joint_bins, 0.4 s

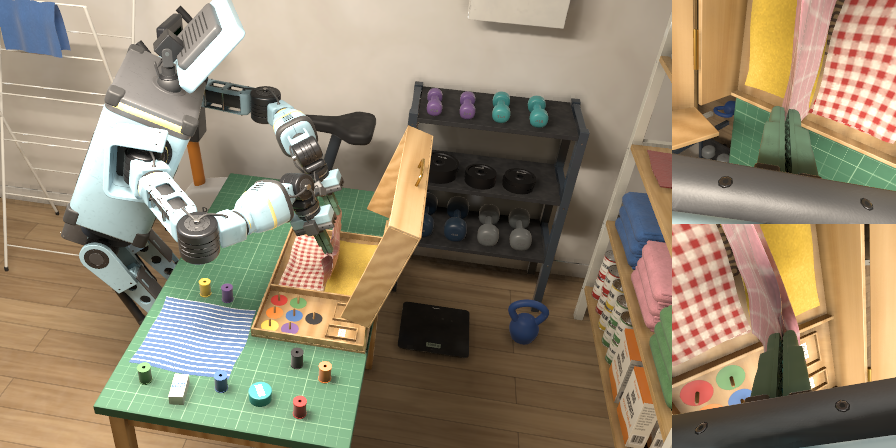R joints 104 64 -79 112 65 -80 -29, 546 -351 143, 41 -8 -91, 88 -21 42, 2. L joints 115 -16 -91 56 -111 77 -28, 578 -171 146, 41 -9 -91, -88 21 -42, 2. Torso joints 426. Base. Camera 429 -1855 1280, 7 82 -57, 100 -6 4

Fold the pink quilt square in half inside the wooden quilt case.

128 128 128 128 128 128 128 1 128 128 128 128 128 128 128 12 128 128 128 128
